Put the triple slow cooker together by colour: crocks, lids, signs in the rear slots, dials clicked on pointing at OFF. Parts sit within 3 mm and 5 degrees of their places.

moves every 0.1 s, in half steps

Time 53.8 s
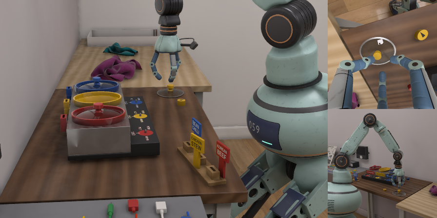C520 R506602628499600499436499423042t500471646i525514646m475515646e536471584

R512510512
hold
hold
hold
R500506500t500504500i496498500m504498500
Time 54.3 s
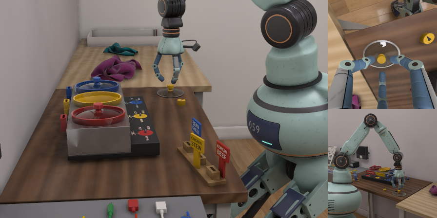C520 R507603630499600500436499423042t500471646i525514646m475515646e536471585

R500514502
R500522502500500498500
R502528502t500504500i496498500m504498500
R500524502t500504500i496498500m504498500
R500516500502502500500
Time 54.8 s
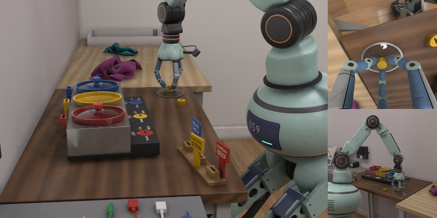C520 R508609631500600500436500423030t500477646i520511646m480512646e533475588

R500506500t500504500i496498500m504498500
R500502500500500500500t500504500i496498500m504498500
Rm504498500
Rt500504500i496498500m504497500
Rt500502499i496498498m504497498
Rt500509496i488493494m511493494
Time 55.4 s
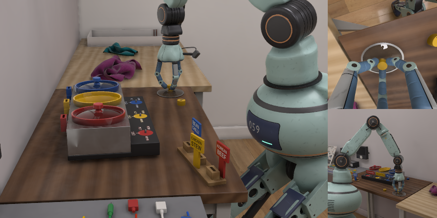C520 R508609631500600500435500424020t500482646i515509647m484509647e533475589

R500492500t500515492i481489488m519489488
R500478498t500516492i480488487m520488487
R494456489500504500500
R486438474500510500500i481489488
R473422450500520500500m519489488
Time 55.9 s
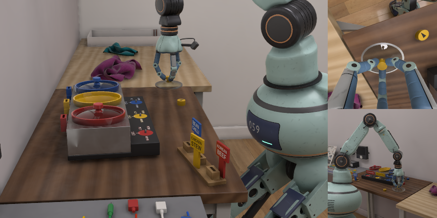C520 R505599627500600500431500427018t500483646i514508646m485509646e537470583

R462416429500530500500
R451422413500536500500
R446434406498538500500
R442448396498542500500
R442464392498544500500
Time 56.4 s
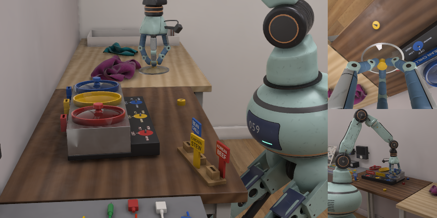C520 R492581602500600501410501455018t500483646i514508646m485509646e545462565

R439482390498544500500
R437494389498546500500
R437500389498546500500
R437500389498546500500
R439500388498546500500
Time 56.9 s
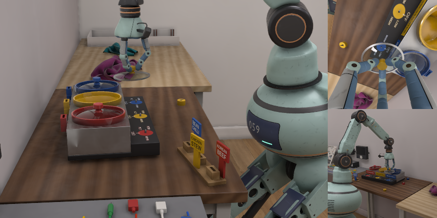C520 R475580572501600501400501497018t500483646i514508646m485509646e541463555

R439502388498546502500
R437502389498544502500
R439502390498544500500
R443502400498542500500
R452504415498536502500
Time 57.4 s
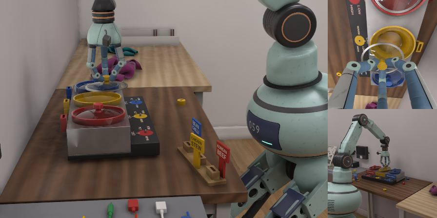C520 R459580544501600501407500536018t500483646i514508646m485509646e533469547

R466510439498524502500
R479514461498514500500
R491510483498508500500
R497502496
hold
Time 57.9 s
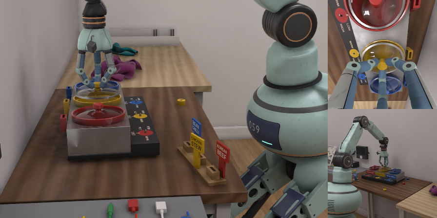C520 R455582537500600500411500546018t500483646i514508646m485509646e528473544

hold
R498504500
R498508500
R500516502
R500520502
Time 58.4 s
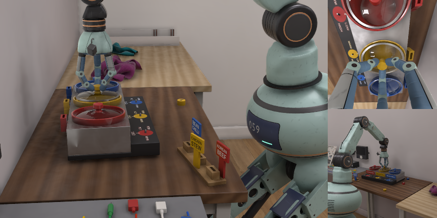C520 R455585537500600500411500546018t500483646i514508646m485509646e527474544

R500516500
R500510500
R500506500
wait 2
Rt500508496i490495495m510494495
Rt500499500i499500500m501500500
R500498500t500498500i502501500m498501500
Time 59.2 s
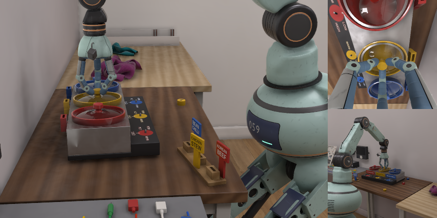C520 R455587537500600500411500546020t500482646i515508646m484509646e526475544

Rt500496500i503502500m497502500
Rt500490500i509505500m492505500
Rt500490500i509506500m491505500
Rt500493500m493504500
Ri503502500
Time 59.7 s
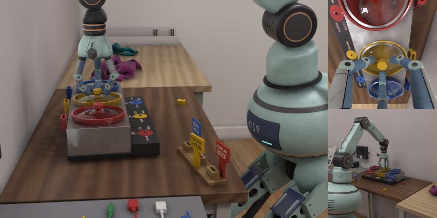C520 R455587537500600500411500546041t500471646i524514646m476514646e526475544

hold
Rt500500501
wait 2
R502496500
R504488497500498500500
R512474486500494500500
R528460471500488500500
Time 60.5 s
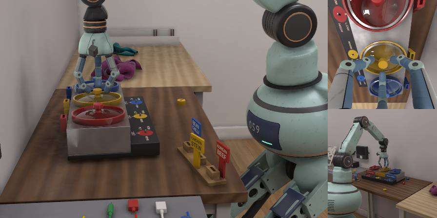C520 R456584536500600500410500544042t500471647i525514646m475515646e528473543

R551460451502478500500
R570474432502468500500
R582488420500464500500
R589496414500462498500
R591498412500460498500
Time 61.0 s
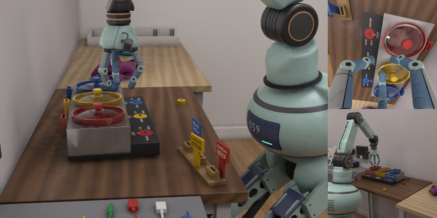C520 R475578518499600501401499517042t500471647i525514646m475515646e542465539

R591500410500460498500
R591502410498460498500
R591504410498460498500
R589512412500462498500
R589526412500460498500
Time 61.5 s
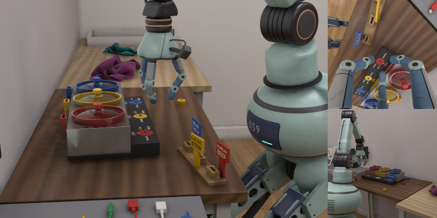C520 R499579493499600501402500480042t500471647i525514646m475515646e552461534

R583538415498462498500
R577548425498466498500
R559544442500474500500
R538534461500484500500
R521520478498492498500
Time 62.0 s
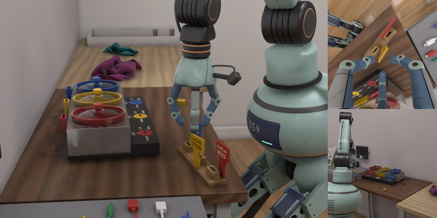C520 R517589475499600502411500454042t500471647i525514646m475515646e552464524

R509508492498496498500
hold
hold
hold
R498504500t500506500i497498501m503498501
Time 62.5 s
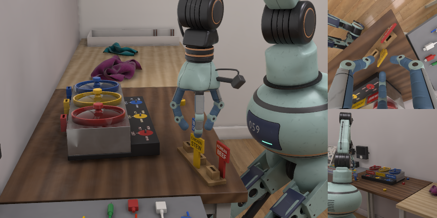C520 R518591474500600501412500452042t500471647i525514646m475515646e552465523

R500510500
R500518500t500506499i496498500m503498500
R500524498t500506500i495497500m505497500
R500528498t500505500i495497500m505497500
R500528500t500505500i495497500
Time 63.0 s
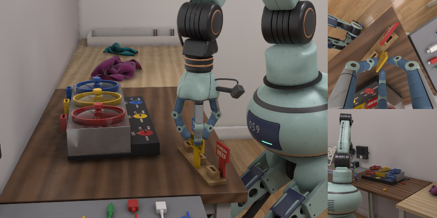C520 R518596474500600501412500452026t500481647i519511647m481511647e550467521

R500522500t500505500i495497500m505497500
R500512500t500505500i495497500m505497500
R500506500t500505500i495497500m505497500
Rt500505500i495497500m505497500
Rt500505500i495497500m505497500
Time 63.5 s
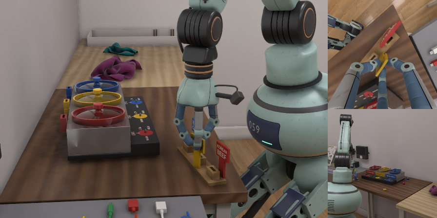C520 R518599474500600501412500452012t500488647i512507647m487508647e548469519

Rt500505500i495497500m505497500
Rt500500499i499499499m506496499
Rm506496499
Rm507495499
Rt500505498i494496497m505496497
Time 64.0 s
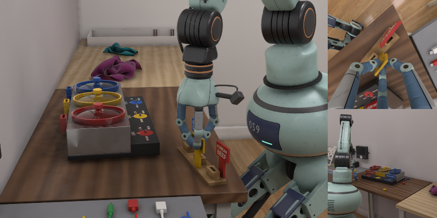C520 R518599474500600501412500452007t500487647i511506647m493505648e548469519

Rt500514494i484491491m513492491
R500498500t500521488i476486483m521487482
R500490500t500523486i477485482m523485480
R500476500i479485483m522484481
R500456500
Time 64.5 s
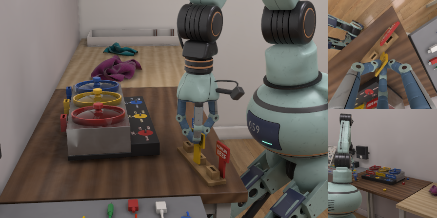C520 R518595474500600501412500452001t500490646i506505645m495505646e549467520

R496436503t500521487
R480420513500502500500
R460414529500506498500
R435424547500508498500
R415438561500510500500i480484484m521483481
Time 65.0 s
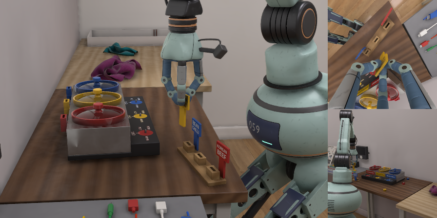C520 R507575482500600500410500456001t500490646i506505645m495505646e555460532

R402458567500512500500
R396476572500514500500
R393492574502514502500
R393498574502512502500
R395502574502512502500i481484484m521483481
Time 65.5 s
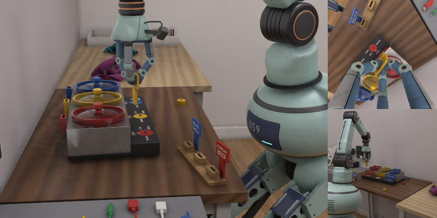C520 R479570502501600499406500467001t500489646i506505645m495504646e547463536

R395502574500514502500
R393502574500514502500
R395502574502512502500
R395504574502512502500
R395506574500514502500i482483484m520482481
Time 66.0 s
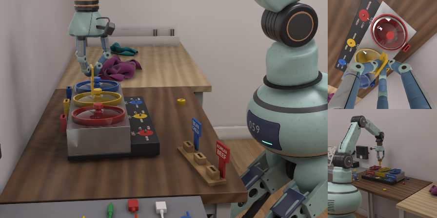C520 R451570523501600500402500479000t500489646i506505645m495504646e531472539

R404518567500512502500
R416530558500510502500
R442530540500508502500
R464524526
R486512510502502502500t500522486i483483485
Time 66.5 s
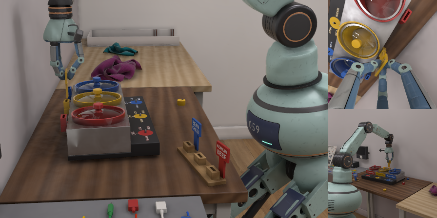C520 R434576535500600499401500486000t500489646i506504645m495504646e516485543

hold
hold
Rt500521487i477486481m523485480
hold
R498502498502498498500
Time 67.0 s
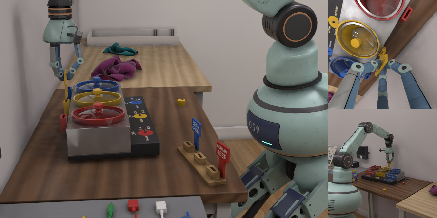C520 R434576535500600500401500486000t500489646i506505645m495505646e516486543

R495502497505498495500
R495504497
R498504498
R498502500
R500504500
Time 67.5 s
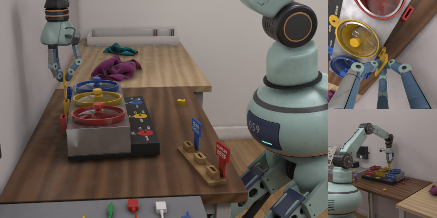C520 R433577534502600503401502486000t500489646i506505645m495505646e514488542

R500506500
R500508500
R500510500
R500510500
R500510500
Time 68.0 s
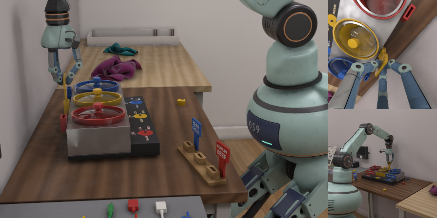C520 R433580534502600503401502486000t500489646i506505645m495505646e514489542

R500510500
R500510500
R500510500
R500510500
R500510500
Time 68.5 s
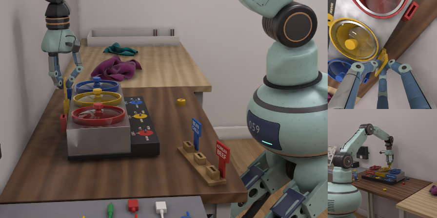C520 R433582534502600503401502486000t500489646i506505645m495505646e513490542

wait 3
Rt500511494i488492492m512492491
R500498500t500499500i499500500m501500500
Rt500498500i502501500m498501500
Rt500496500i504502500m497502500
Rt500491500i509505500m489505500
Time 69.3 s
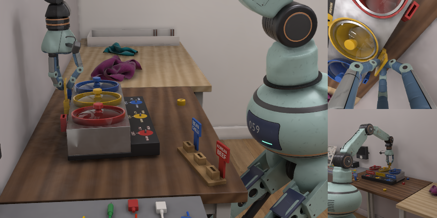C520 R433583534502600503401502486006t500486647i508506645m493506646e513490542

Rt500481499i516508501m483509500
R500492500t500486500i515507501
R502480498t500492500i511505501
R509460494t500499500m495502500
R520448487500498500500t500501500
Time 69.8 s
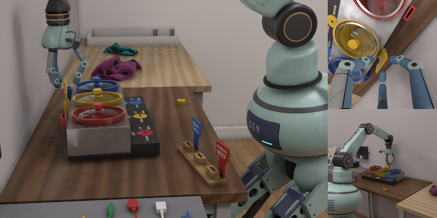C520 R434578534502600503401502486041t500470646i524514646m476515646e515488542

R542450471
R563462453500496500500
R583480438498494500500
R598494429498494500500
R603498426500494498500
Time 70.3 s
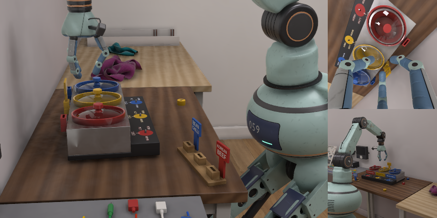C520 R452570520501600502402501481041t500471646i524514647m475515646e529474538

R603498426500494498500
R601500427498492498500
R601500427498492500500
R603500426498494500500
R603500426498494498500
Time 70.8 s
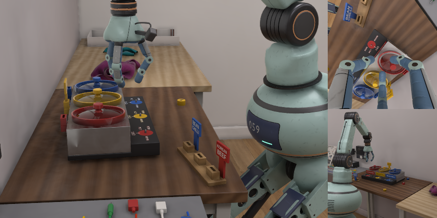C520 R480570500500600501403500475041t500471646i524514647m475515646e546464535

R601502427500492498500
R603506424500492498500
R601518427498494498500
R599532427498494498500
R598548429498494500500
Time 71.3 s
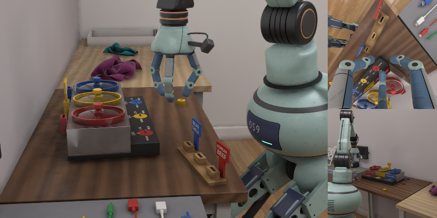C520 R507574480500600501405500469041t500471646i525514647m475515646e555461531

R594560432498494500500
R585562437498494498500
R576558445498494498500
R554542461
R533526476
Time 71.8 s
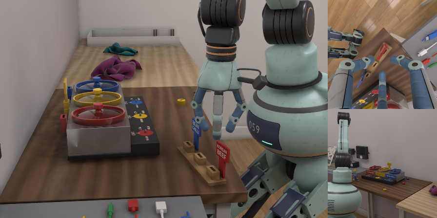C520 R529588464499600500407499464041t500471646i525514647m475515646e555465520

R514512488
hold
R500500500
hold
Rt500504500i496497500m504498500
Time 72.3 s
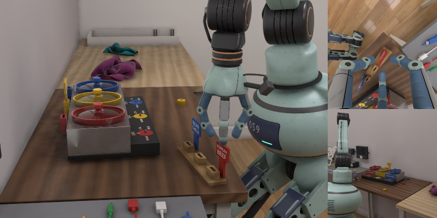C520 R531590463500600500407500464041t500471646i525514647m475515646e555465519

R498504500500498500500
R498510498t500504500i496497500m504498500
R500520498t500504500i496498500m504497500
R500528500t500504500i496498500m504497500
R500530500t500504500i496498500m504497500
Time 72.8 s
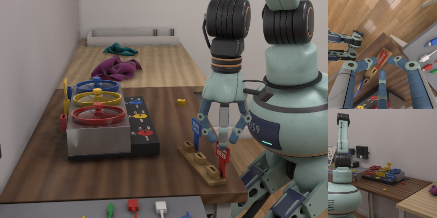C520 R530594463500600500407500463029t500477646i519511647m481511646e554467516

R500528500t500504500i496498500m504498500
R500524500t500504500i496498500m504498500
R500514500t500504500i496497500m504498500
R500506500t500504500i496497500m504498500
Rt500504500i495497500m504498500
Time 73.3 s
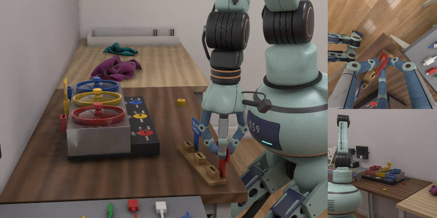C520 R530599463500600500407500464016t500483646i514508647m486508647e553469513

Rt500504500i495498500m504497500
Rt500504500i495498500m504497500
Rt500504500i495497500m504497500
Rt500499500i495497500m505497500
Ri500499499m505497499
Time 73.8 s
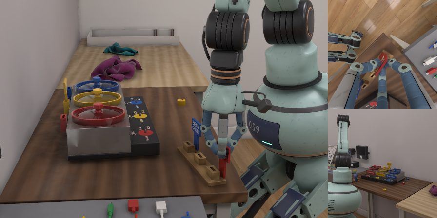C520 R530599463500600500407500463007t500487647i508505648m490506647e553469513

Rm506496499
Rt500510496i490494494m509495495
R500498500t500519491i479488487m517490488
R500490500t500524486i472484479m523486480
R500476500t500522487
